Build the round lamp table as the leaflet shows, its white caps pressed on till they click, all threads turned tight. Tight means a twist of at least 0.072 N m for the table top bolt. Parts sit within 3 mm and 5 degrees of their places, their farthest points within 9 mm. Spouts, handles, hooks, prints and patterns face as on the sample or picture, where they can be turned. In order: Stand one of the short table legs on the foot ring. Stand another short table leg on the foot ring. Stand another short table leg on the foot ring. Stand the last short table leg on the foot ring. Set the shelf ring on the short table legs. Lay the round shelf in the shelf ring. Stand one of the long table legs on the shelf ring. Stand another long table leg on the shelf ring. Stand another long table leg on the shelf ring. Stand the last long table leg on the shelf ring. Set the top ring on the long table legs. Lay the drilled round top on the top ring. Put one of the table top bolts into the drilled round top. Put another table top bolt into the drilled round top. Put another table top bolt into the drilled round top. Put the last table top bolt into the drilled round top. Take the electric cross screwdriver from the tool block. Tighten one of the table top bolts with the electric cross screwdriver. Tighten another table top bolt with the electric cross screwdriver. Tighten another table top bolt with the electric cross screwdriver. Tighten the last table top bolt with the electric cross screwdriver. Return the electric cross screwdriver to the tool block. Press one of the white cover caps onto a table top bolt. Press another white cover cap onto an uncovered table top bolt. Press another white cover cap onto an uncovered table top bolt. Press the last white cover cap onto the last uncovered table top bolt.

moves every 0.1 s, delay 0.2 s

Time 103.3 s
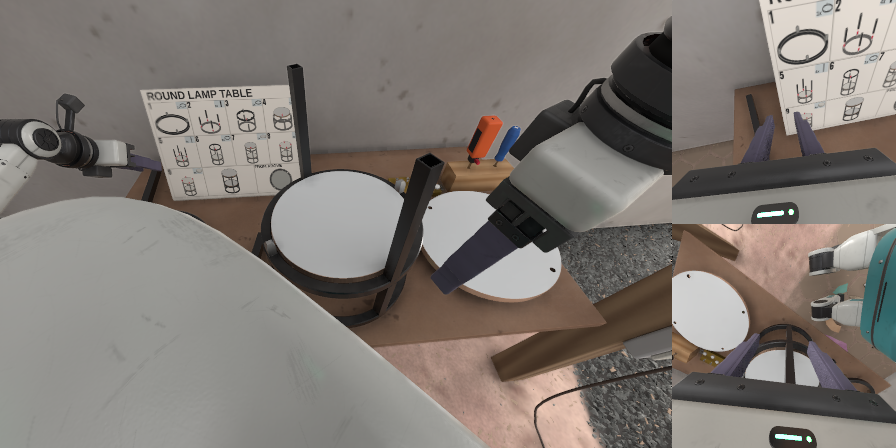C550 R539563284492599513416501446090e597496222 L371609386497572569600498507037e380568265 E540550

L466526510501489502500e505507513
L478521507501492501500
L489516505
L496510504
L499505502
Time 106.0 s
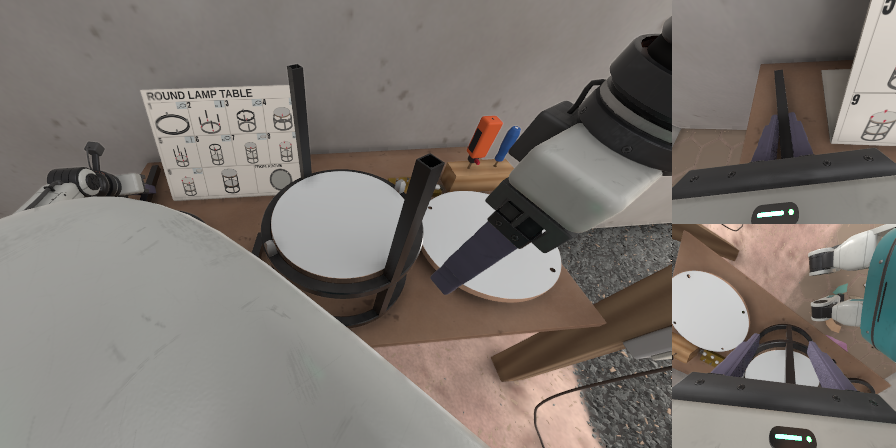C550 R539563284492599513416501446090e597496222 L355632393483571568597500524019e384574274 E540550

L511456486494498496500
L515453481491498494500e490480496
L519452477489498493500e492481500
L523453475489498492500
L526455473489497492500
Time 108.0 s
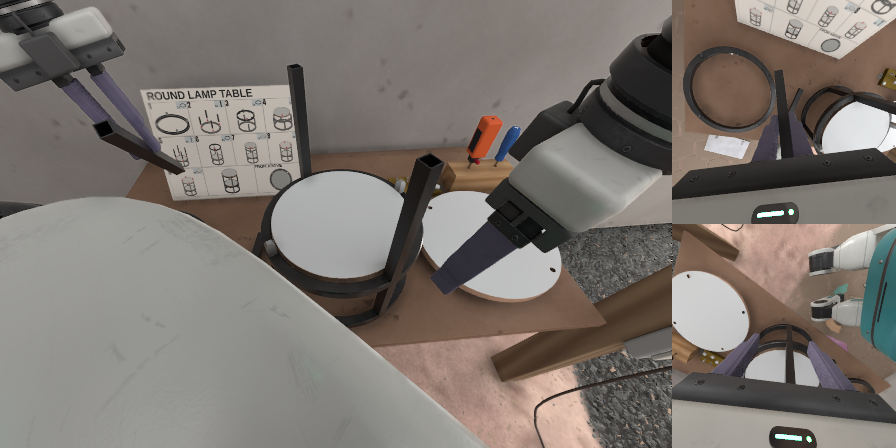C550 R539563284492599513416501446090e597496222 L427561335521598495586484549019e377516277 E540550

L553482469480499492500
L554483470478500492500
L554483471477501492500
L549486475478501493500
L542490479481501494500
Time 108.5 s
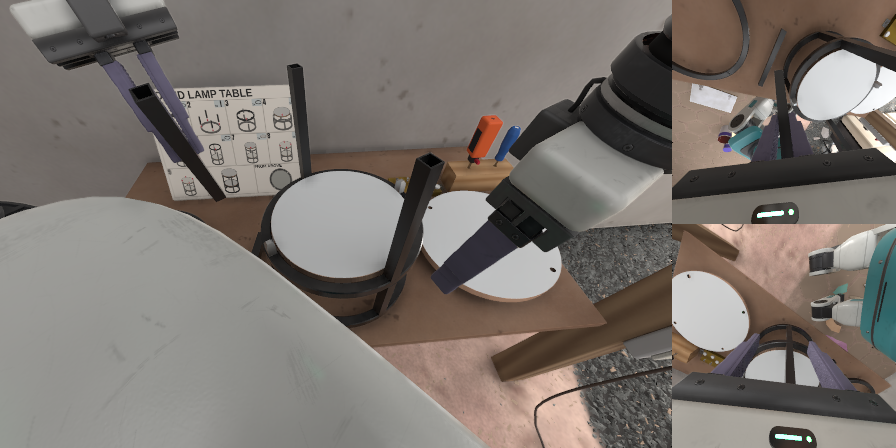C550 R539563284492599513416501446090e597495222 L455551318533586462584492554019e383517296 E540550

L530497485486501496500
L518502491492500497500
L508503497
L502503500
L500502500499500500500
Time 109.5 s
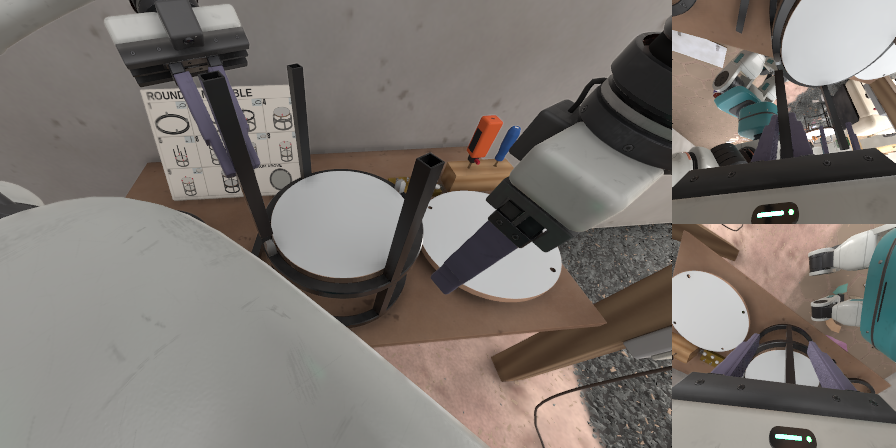C550 R539563284492599513416501446090e597496222 L472550310538571440585500553019e388524307 E540550

L500516500
L500515500
L500513500
L500512500
L500512500
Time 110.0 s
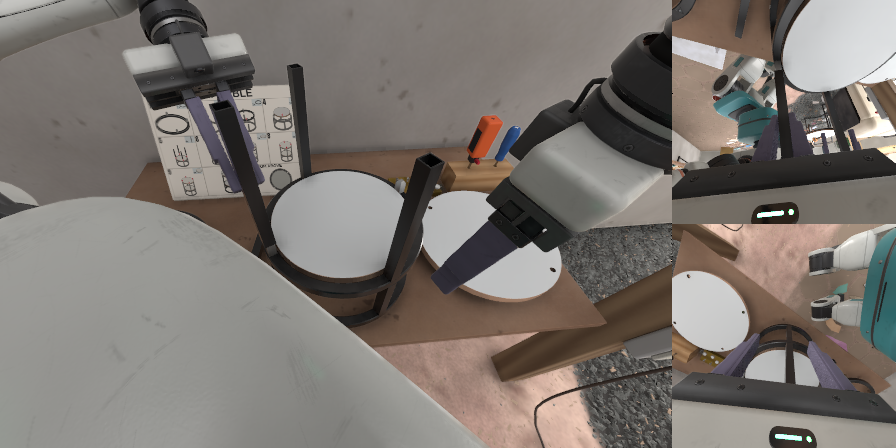C550 R539563284492599513416500446090e597496222 L472558310538570440585500553019e387521305 E540550

L500517500
L500523499
L501526499
L501525498
L501523498
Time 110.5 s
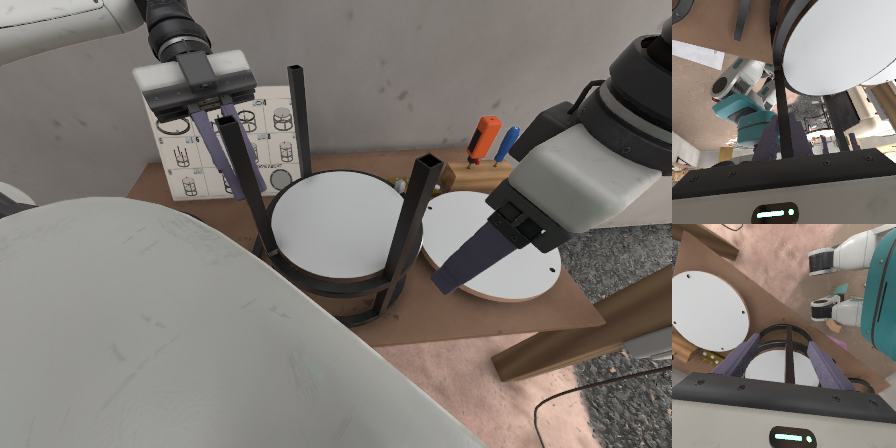C550 R539563285492599513416501446090e597496223 L471563311538570440584500553019e387521304 E540550

L501520499
L501518499
hold
hold
L500510499
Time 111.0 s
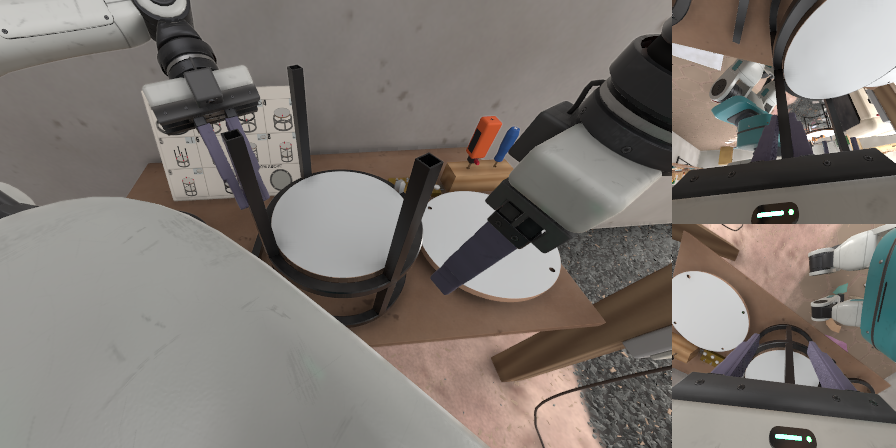C550 R539563285492599513416501446090e597496223 L471565311539569439585500553019e387521305 E540550

L500503499502500502521
L500501499
hold
hold
hold
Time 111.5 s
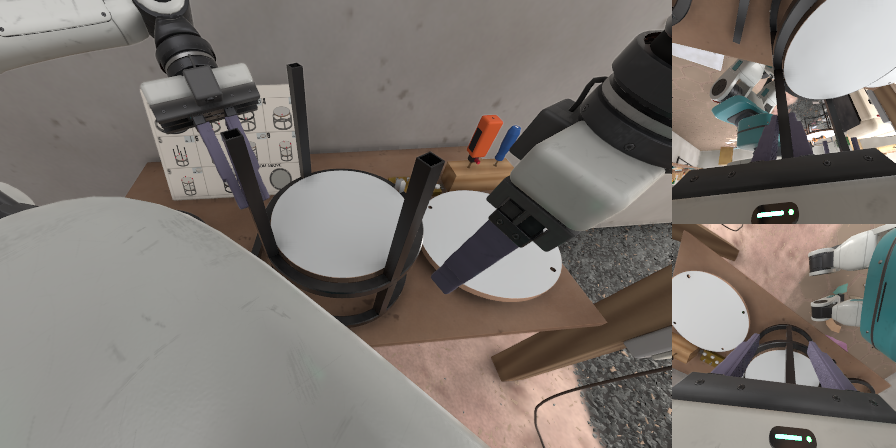C550 R539563284492599513416501446090e597495222 L472565310538570439585500553019e387521304 E540550

L500500500
L500499500
L499497502
L497494505
L495488509
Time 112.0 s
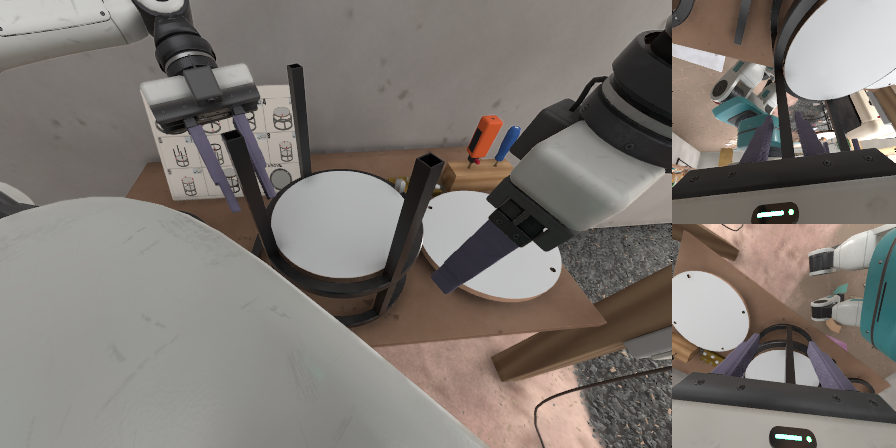C550 R539563284492599513416501446090e597495222 L471565310537571440585500553040e387521304 E540550

L493482511
L492476512
L493471512e505513511
L495466509
L497465505
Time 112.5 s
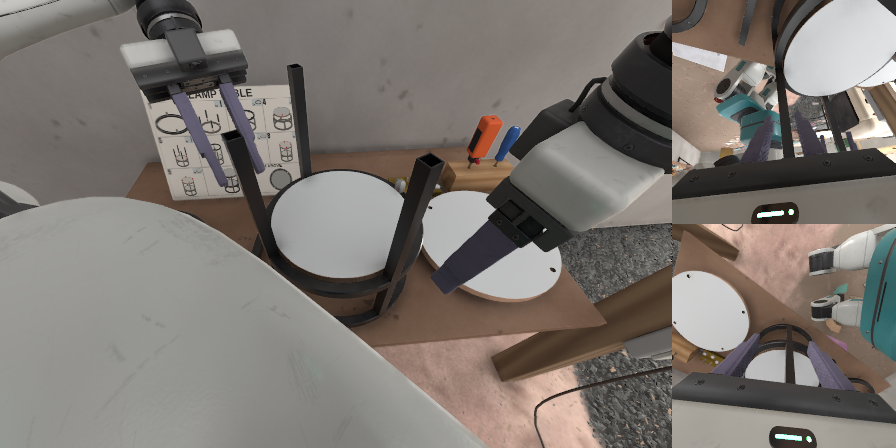C550 R539563284492599513416501446090e597496222 L468554316538571440585500553040e388524307 E540550

L498475502
L499487501
L499493501500500500500
L498494501e501500500
L499493501501500500500e503501502
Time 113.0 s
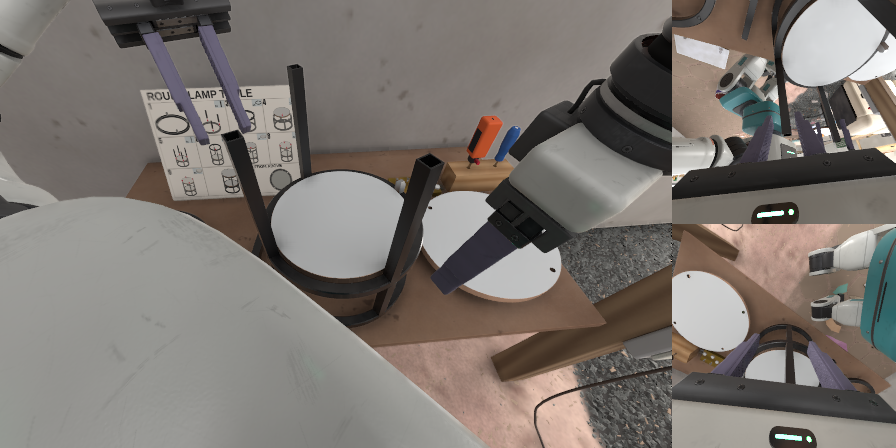C550 R539563284492599513416501446090e597496222 L466542318538571441584500553040e393531314 E540550

Re499499500 L500493501e500486498
L500493501e498477494
L500491501501501501500e498474493
L497494503503501501497e500481496
L490501511506501502500e499490496
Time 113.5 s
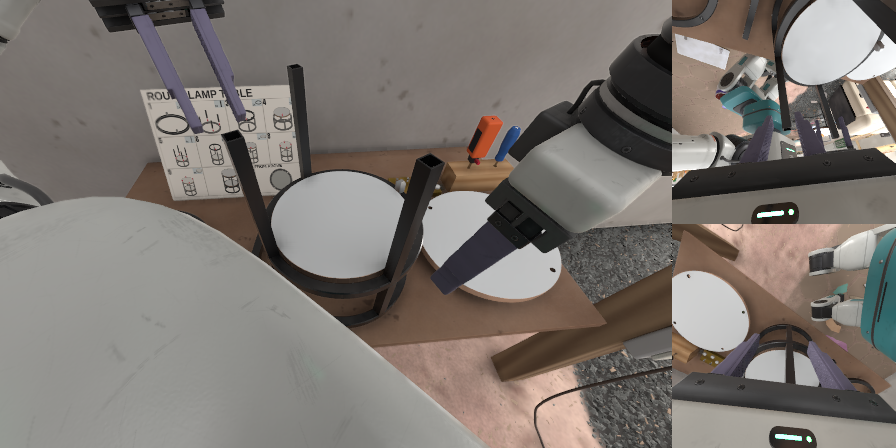C550 R539563284492599513416501446090e597495222 L466538318537572441585500553040e392524312 E540550

L482512518510502503500e497493494
L477527521513503505500e493494489
L474538521513504507500e490486482
L475546517511505509500e491479479
L477550513509506510500e494486485
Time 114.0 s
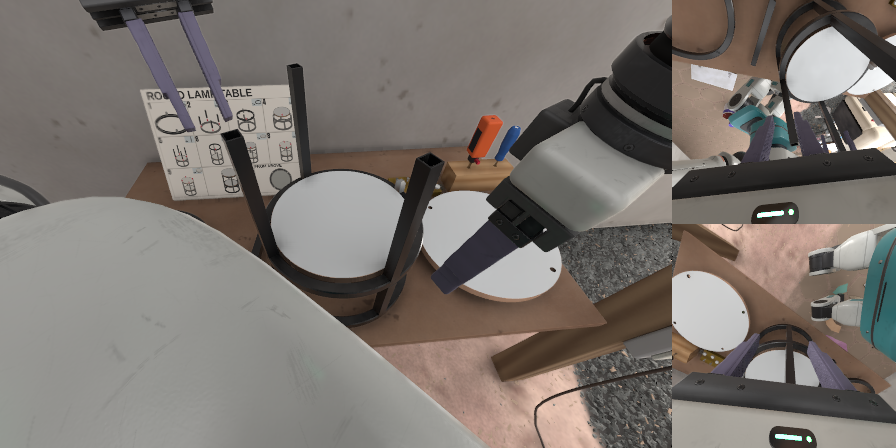C550 R539563284492599513416501446090e597495222 L456548327529584454587497549037e389518307 E540550

L479553509505507510500
L482554506502509510500
L486555505499511510500
L490554506496512508500
L495553506492514505500
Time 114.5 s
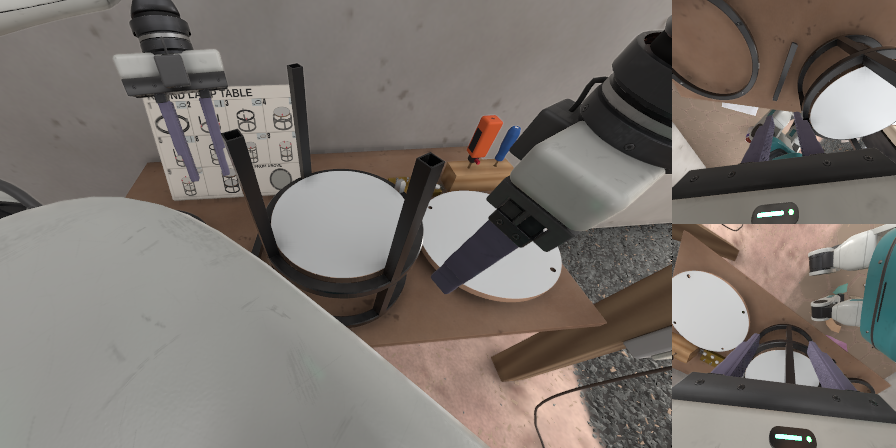C550 R539563284492599513416501446090e597495222 L446576332506590457593510535037e389518307 E540550

L499550506490514502500
L504545505489513498500
L507540504488513494500e522541518
L510539503488512491500e523529516
L512538503488510490500e524525514
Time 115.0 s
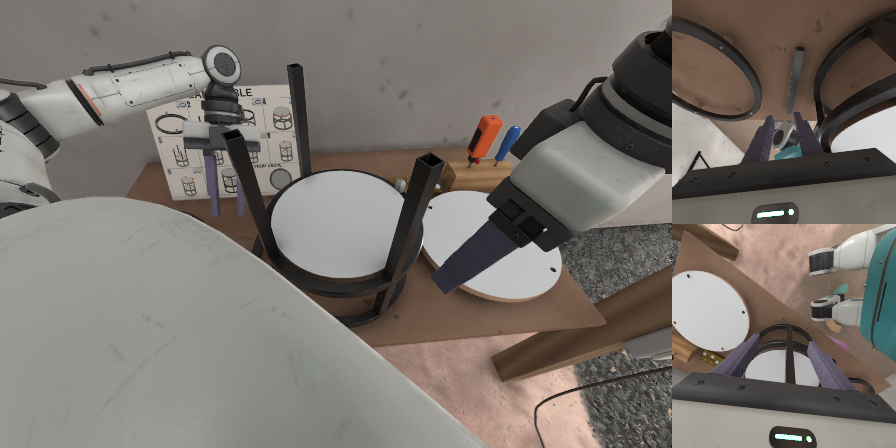C550 R539563284492599513416501446090e597495222 L446603335494580440599514507037e399545320 E540550

L509537501490508492500e521520511
L506532501494505494500
L504524500498502496500
L501517499
L500511499
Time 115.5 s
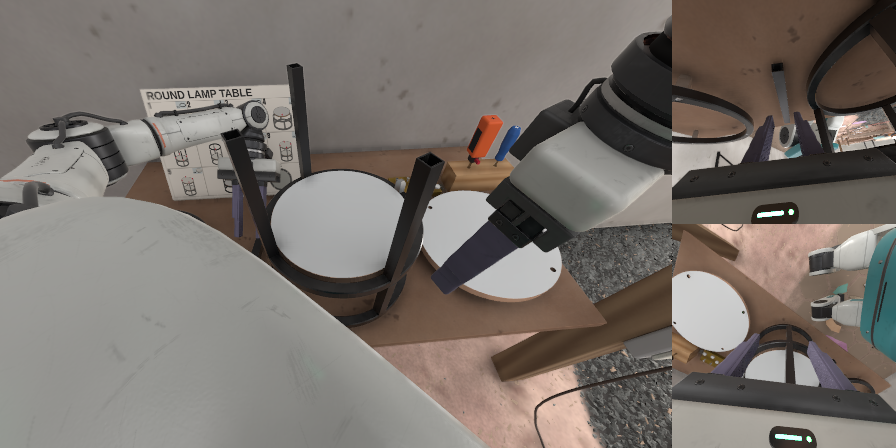C550 R539563284492599513416501446090e597495222 L450620335496570429600500494037e409556325 E540550

L500506500
L500502500
hold
hold
hold
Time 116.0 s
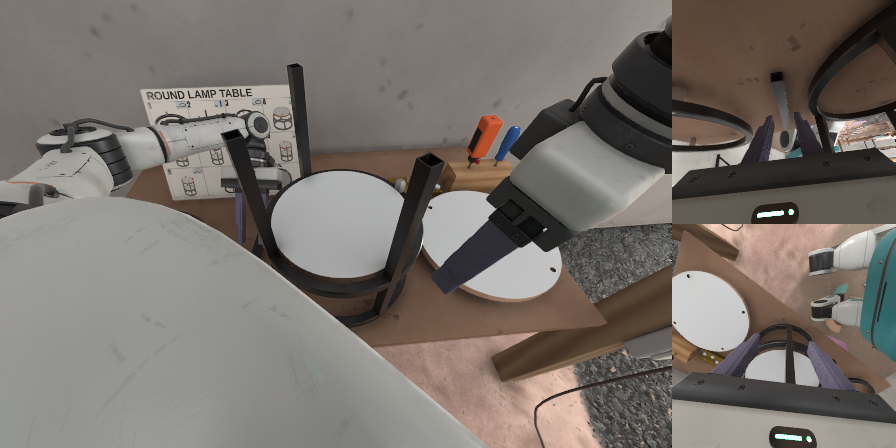C550 R539563284492599513416501446090e597495222 L450624335496571429600500494037e410557324 E540550

hold
L500508499
L500516498500501500500
L500521497
L499522497
L499518498
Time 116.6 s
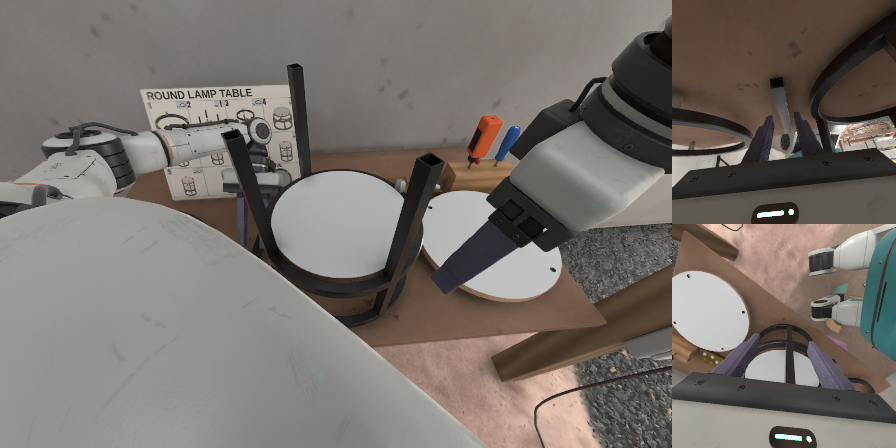C550 R539563284492599513416501446090e597495222 L450629334495571429600500493037e411559324 E540550

L500511499500500500463
L500505499
hold
hold
hold
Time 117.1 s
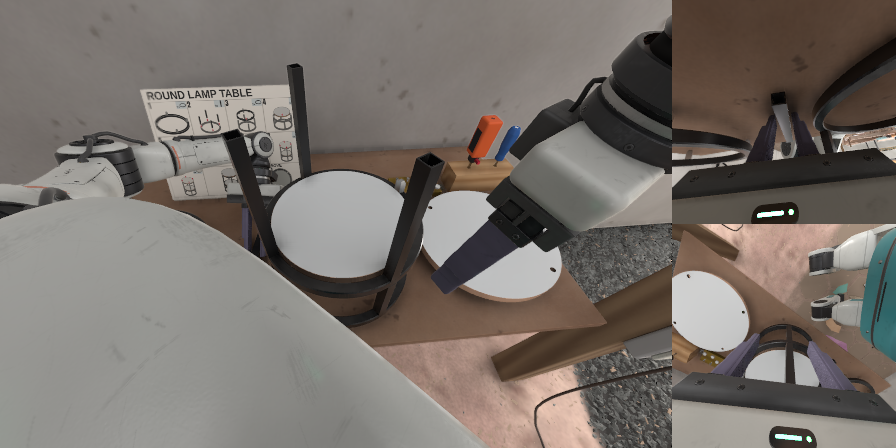C550 R539563284492599513416501446090e597495222 L450635333495570429600500493019e412561324 E540550

hold
L500499501
L500496501
L500490500
L500481500
L500473500
L500465500
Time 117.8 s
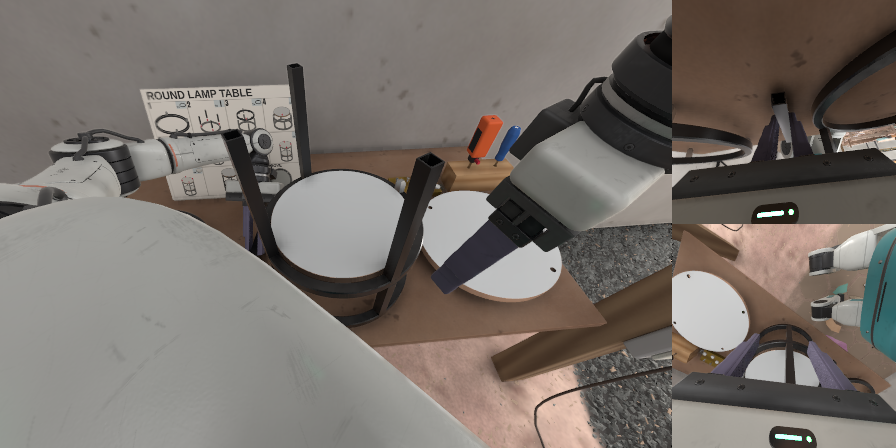C550 R539563284492599513416501446090e597495222 L450631334495571430600500493019e410559324 E540550

L500460500
L500457500
L501456500500500499500e492475500
L502456500503501496500e489468499
L503457501506502491500
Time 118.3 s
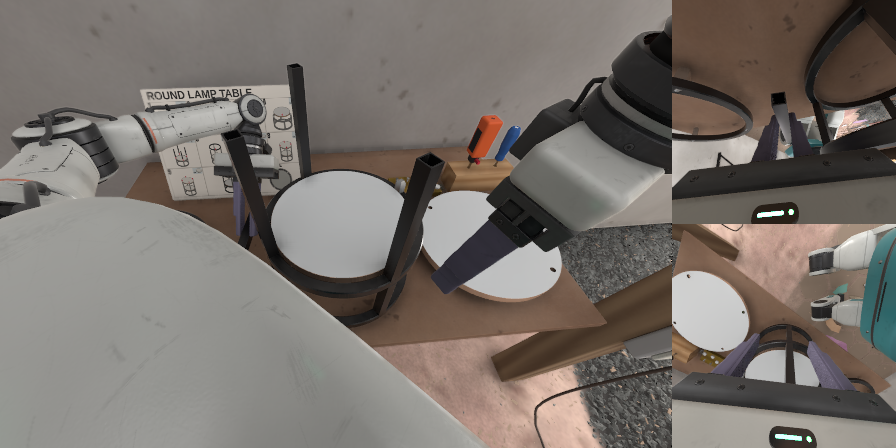C550 R539563284492599513416500446090e597495222 L450610334495572430600500493019e406549324 E540550

L505458502511504486500
L507458504515506482500
L509456506518508480500
L512454508520510479500
L515452510521511480500
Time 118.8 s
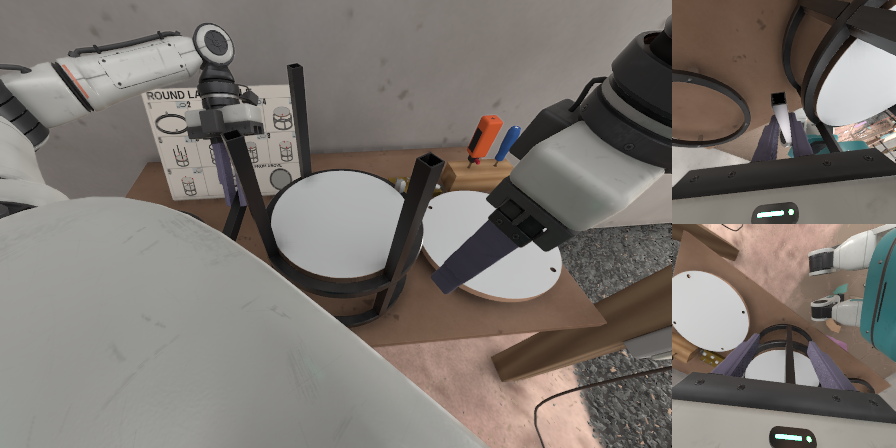C550 R539563284492599513416500446090e597495222 L453586336511586449595476480019e394534315 E540550

L517451511522511481500
L521452510523511483500
L526453510524510484500
L533456509525510486500
L539459509524509488500
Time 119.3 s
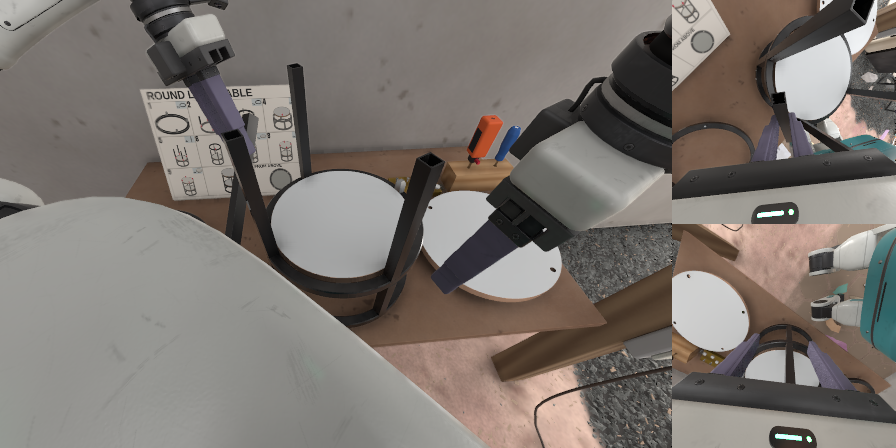C550 R539563284492599513416500446090e597495222 L464560341535592485576462447019e388529307 E540550

L546465508522509490500
L551472507520507491500
L555479507518506493500
L557483506516505495500e542511538
Re500498500 L558487506514504496500e546507534
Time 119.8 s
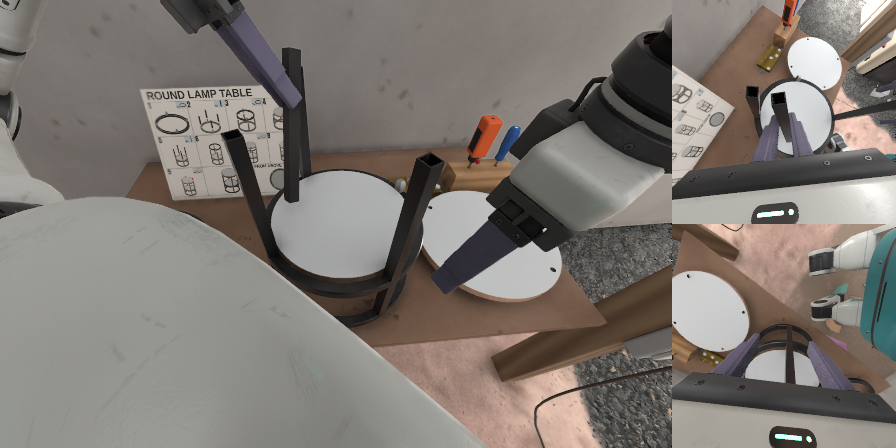C550 R539563284492599513416501446090e597495222 L489543345551585516561477424019e399534320 E540550

L558490506513503496500
L558492506512503496500
L557494505511503497500
L551497505510502497500
L543500504508501498500
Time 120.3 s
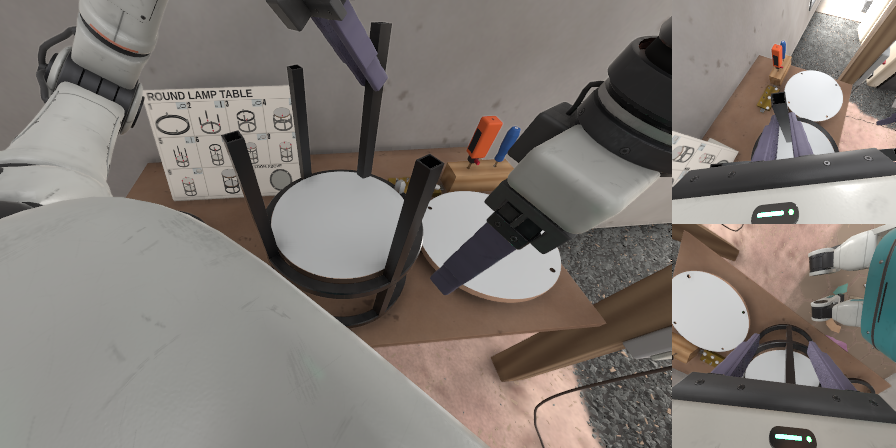C550 R539563284492599513416501446090e597495222 L521538348557575532554494416019e427537336 E540550

L529504503505501499500
L516507502503501499500
L506507502
L501505500
L500502500
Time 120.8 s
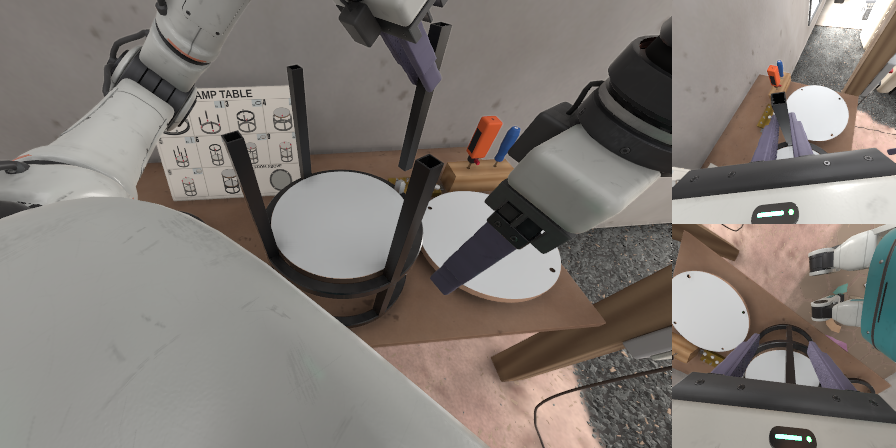C550 R539563284492599513416501446090e597495222 L535540349560571537553500415019e438538338 E540550

hold
hold
L499504500
L498509500
L498514500
L498516500
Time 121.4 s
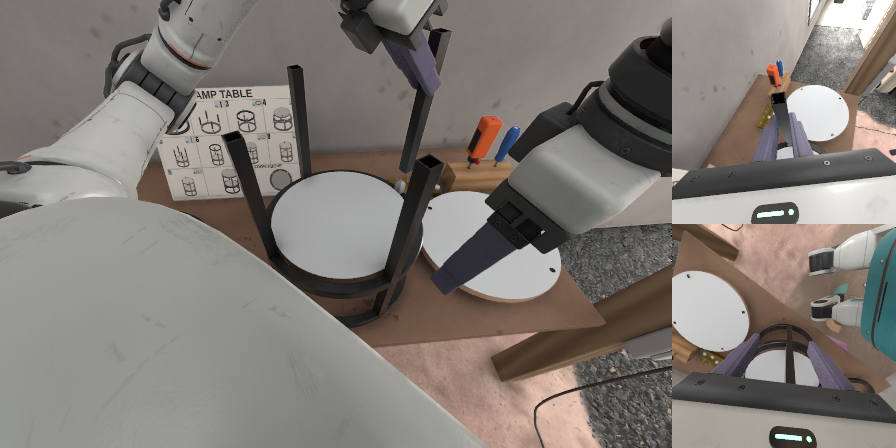C550 R539563284492599513416501446090e597495222 L535542349560571537553500415019e436540338 E540550

L499515500
L500512500
L500511500
L500510500
L499512500
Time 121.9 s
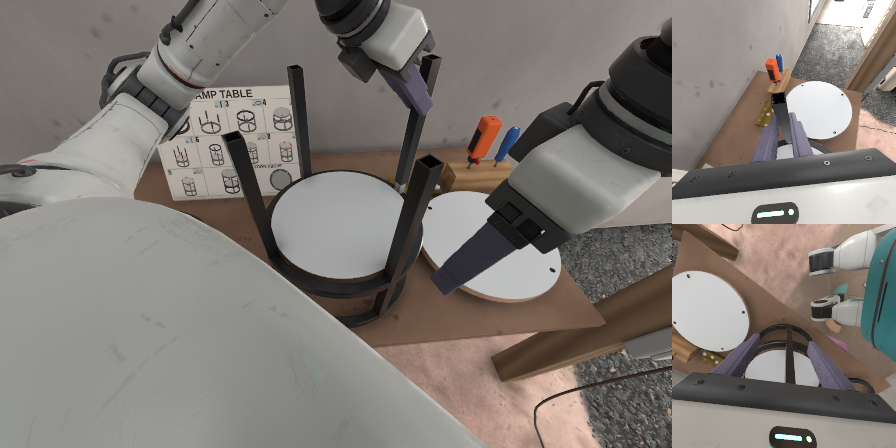C550 R539563284492599513416500446090e597495222 L535549349560571537553500415019e433543337 E540550

L500518500
L501522501
L501527501
L501531502
L502531502
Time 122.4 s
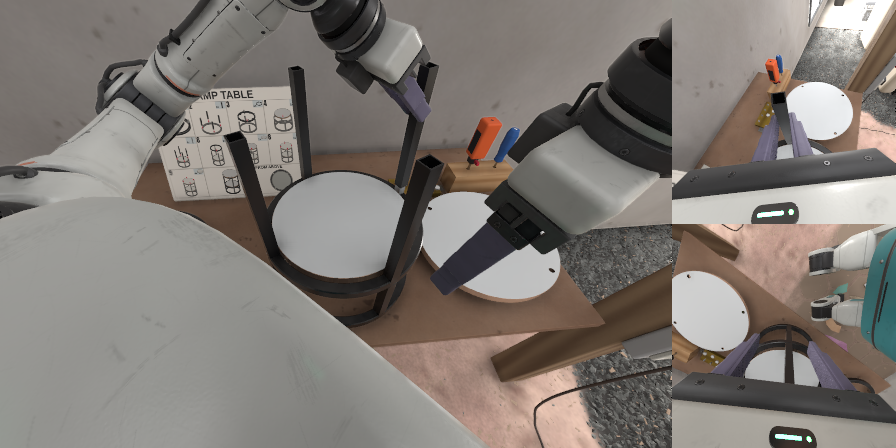C550 R539563285492599513416501446090e597495223 L535551350561569539553500415019e430545337 E540550

L502528501e496504498
L501524501e497504499
Le499504499
L501520502
hold
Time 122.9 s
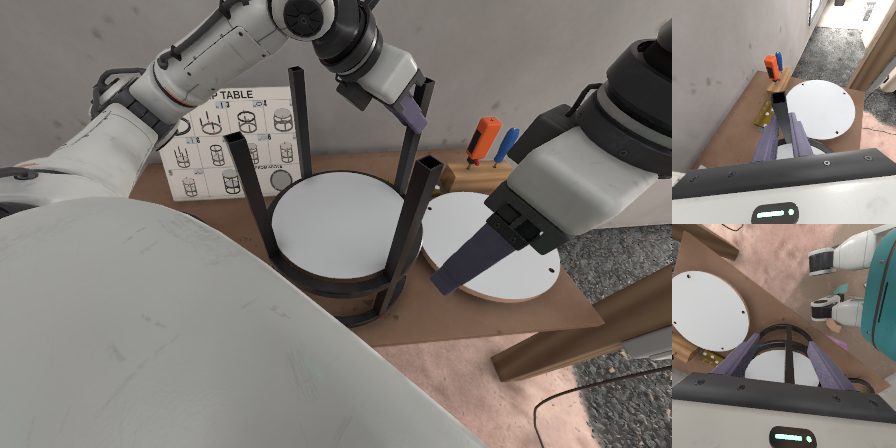C550 R539563285492599513416501446090e597495223 L535555350562568539553500415019e429545336 E540550

hold
hold
L501511501
L501504501498500503521
L501502501
hold
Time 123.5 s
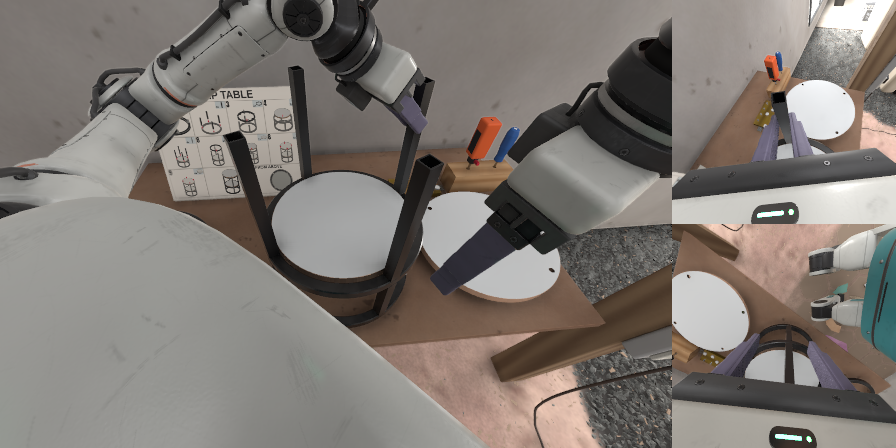C550 R539563284492599513416501446090e597495222 L535555349561569539553500415019e429545336 E540550

hold
R499500499
R497498497 L498497499
R495495494 L495494497
R490490488 L491488495
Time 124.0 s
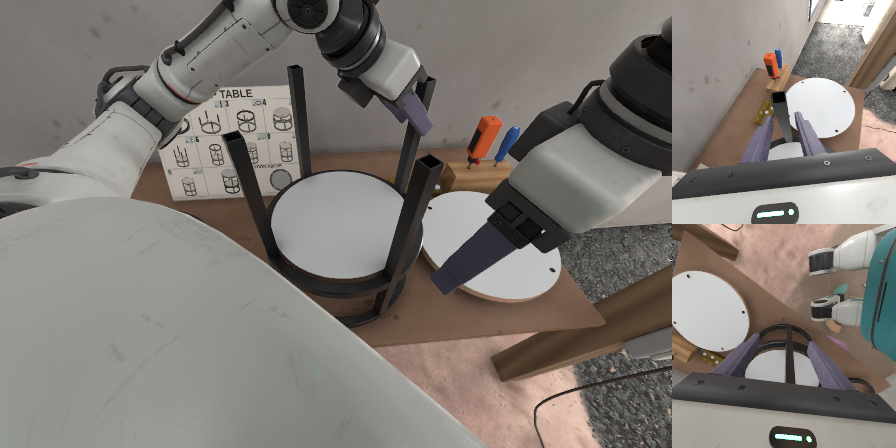C550 R539563284492599513416501446090e597495222 L535556349560571538553500415040e430545336 E540550

R486485483 L489484493
R484483481 L487482492
R484484481 L488484492
R488488486 L491488494
R493493491 L495493496
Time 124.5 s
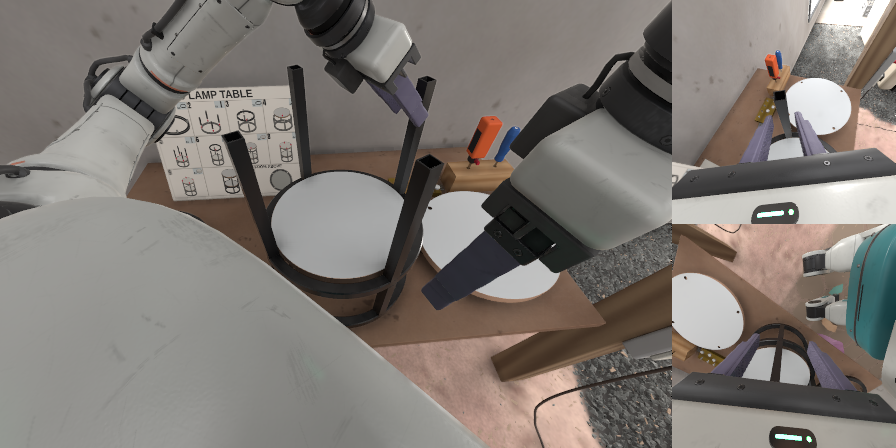C550 R532556276492599513416501446090e595490219 L529548346560570538553500415040e428541336 E540550

R497497496 L498497499
hold
R500500500
hold
L500500500
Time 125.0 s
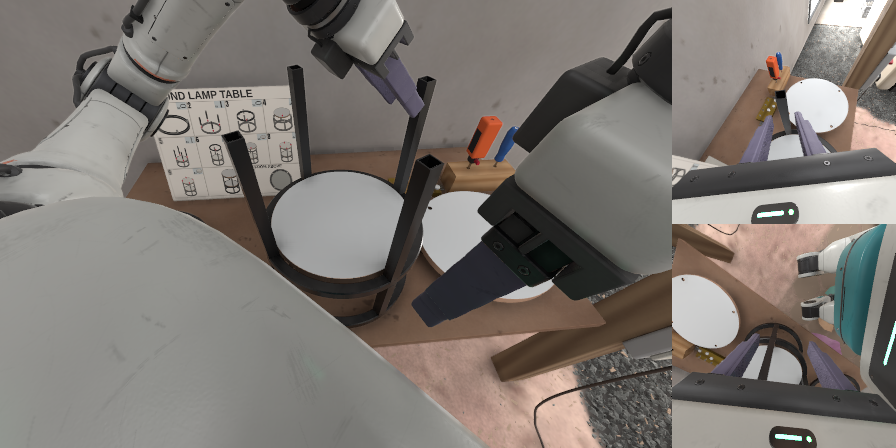C550 R529553273492599513416501446090e594488218 L527545345560571538553500415040e427540336 E540550

R500496500e500497500 L500496500e500494500
R500488500e500489499 L500488500e500486500
R500480500e500482499 L500480500e501481500
R500475500e500479499 L500475500e503478501
R500477500e500479499 L500476500e503478501
R500481500e500480500 L500480500e501480500
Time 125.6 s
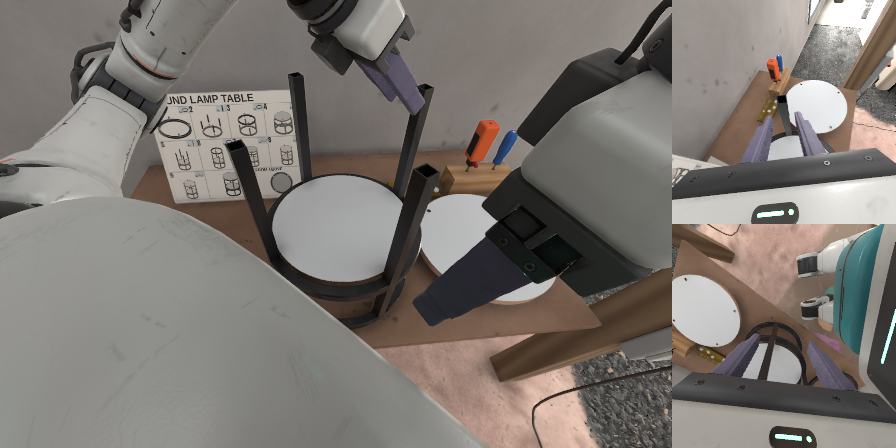C550 R529552273492599513416501446090e594487218 L527544345560571538553500415040e428538336 E540550

R500481500e500480500 L500481500e500480500
R500480500e500480500 L500481500e500480500
R500481500e500480500 L500481500e500480500
R500486500e501482501 L500486500e498482499
R500494500e501488501 L500493500e497489499
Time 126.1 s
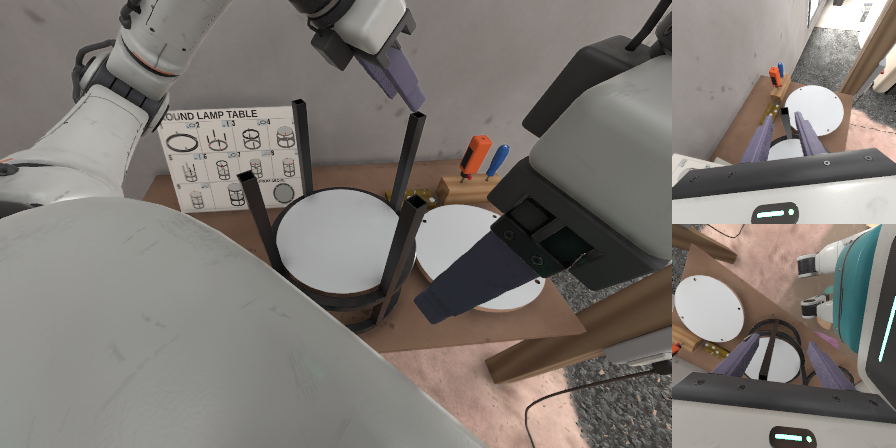C550 R529551273492599513416501446090e594487218 L527543345560571538553500415040e428538336 E540550

L500499500
hold
R500499500
hold
hold
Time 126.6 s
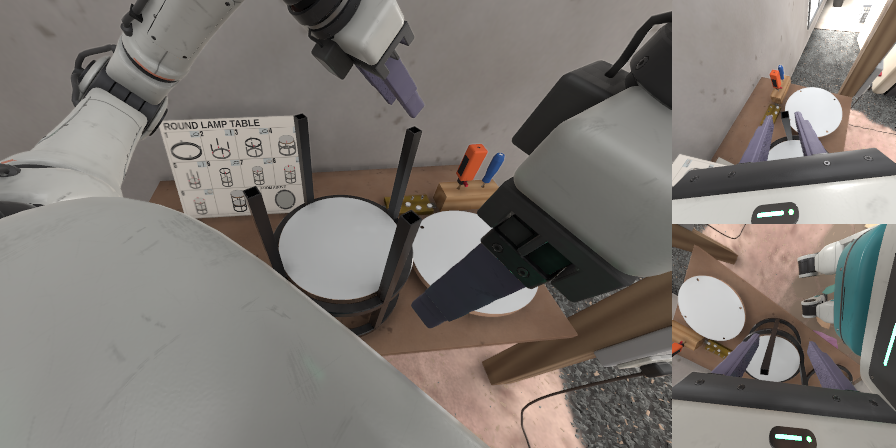C550 R529553273492599513416500446090e594488218 L527545345560571538553500415040e427540336 E540550

B500500503
B500500509
B500500516
B500500523
L499500500 B500500529
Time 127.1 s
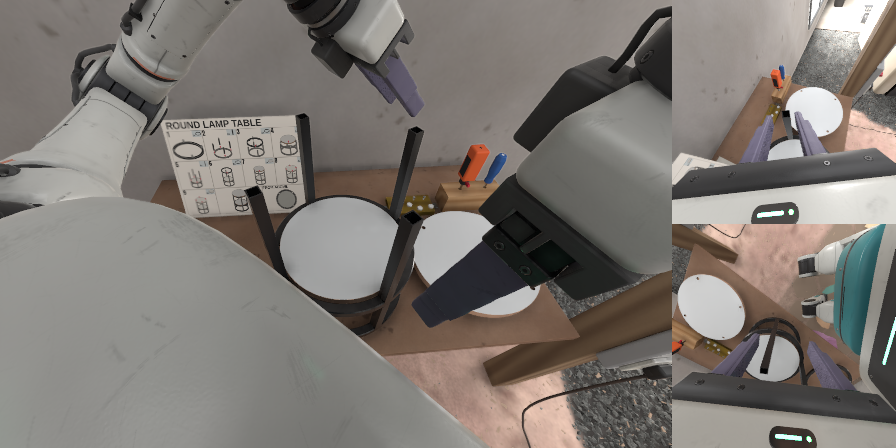C550 R529553273492599513416501446090e594488219 L527545345560571538553500415040e426540335 E540550

B499500536
R499500501 B499500542
L499500500 B500500548
L499500501 B500500554
B499500559
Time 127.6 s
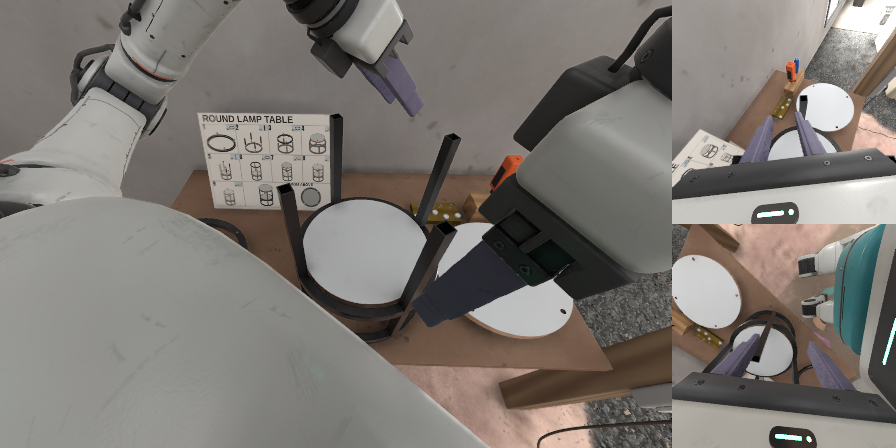C550 R529553273492599513416501446090e594488221 L527545345560571538553500415040e424540335 E540550

B499500563
B500500568
B500500572
B499500575
B499500578
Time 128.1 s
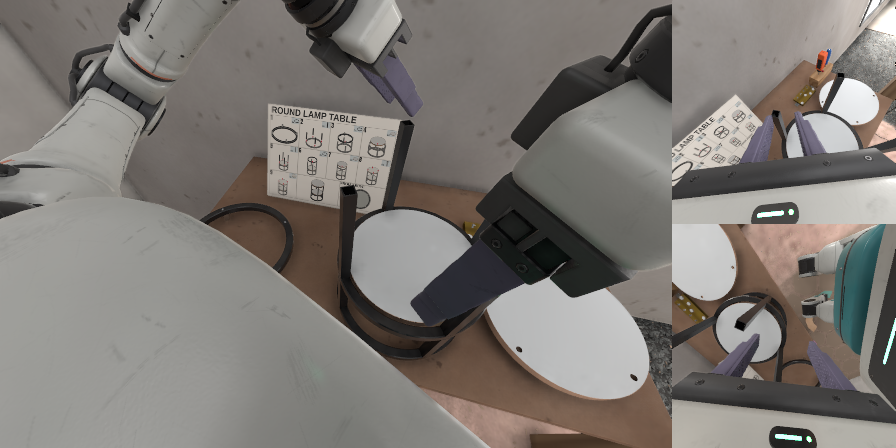C550 R529553273492599513416501446090e594488221 L527545345560571538553500415040e423540334 E540550

B499500580
L500500500 B499500582
B499500583
B500500584
B500500584
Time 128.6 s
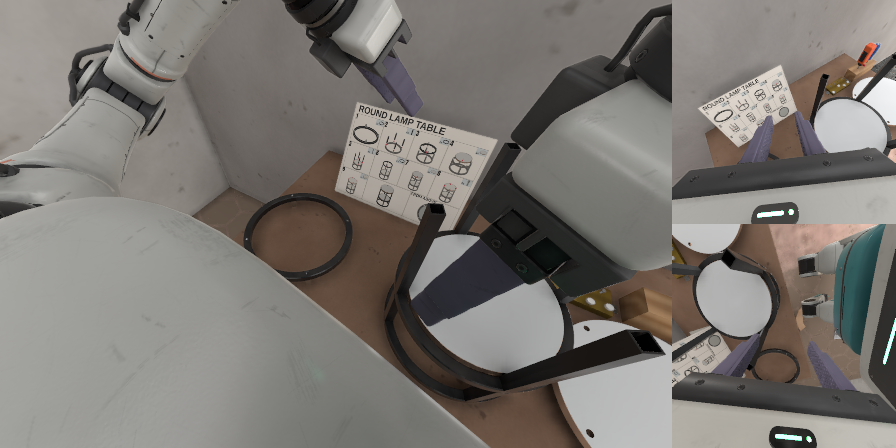C550 R529553273492599513416500446090e594488222 L527545345560571538553500415040e422540334 E540550

B499500584
B499500582
B499500580
B499500578
B499500576
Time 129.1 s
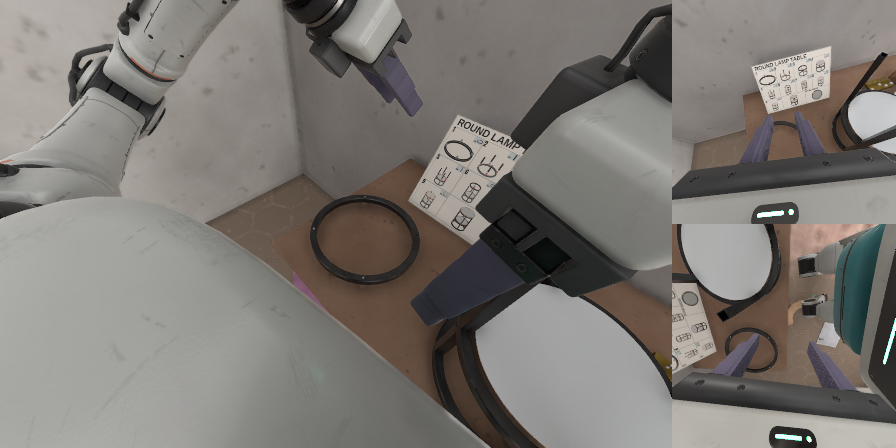C550 R529553273492599513416501446090e594488222 L527545345560570538553500415040e423540334 E540550

B500500573
B500500569
B499500564
B499500559
B499500554
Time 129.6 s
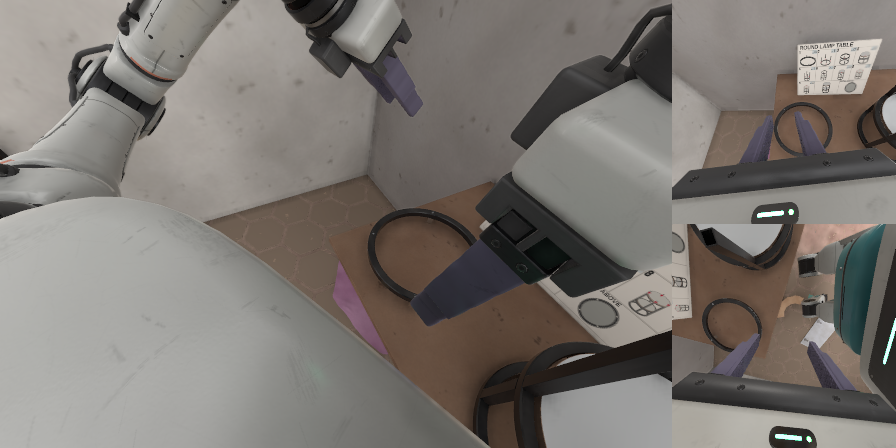C550 R529553273492599513416500446090e594488221 L527545345560571538553500415040e423540334 E540550

B500499549
B500499543
L501500500 B500500537
B500501531
R500500500 B500500524
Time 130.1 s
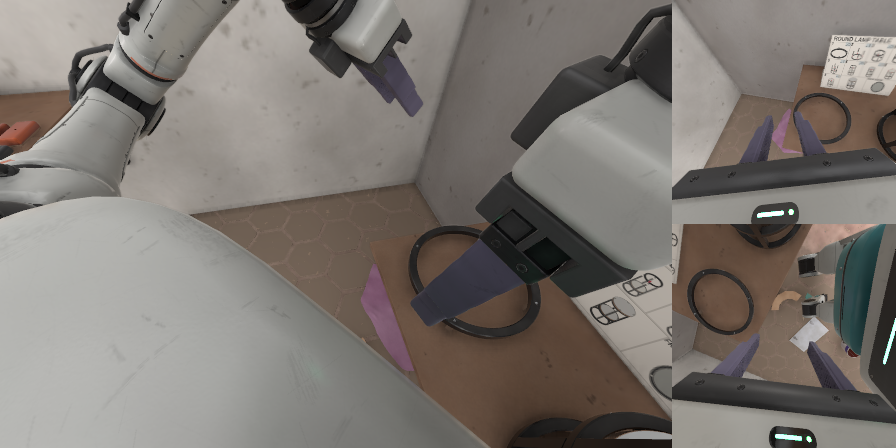C550 R529553273492599513416501446090e594488220 L527545345560571538553500415040e425540335 E540550

B499500517
R501500499 L502500499 B499500510
hold
hold
R501500500
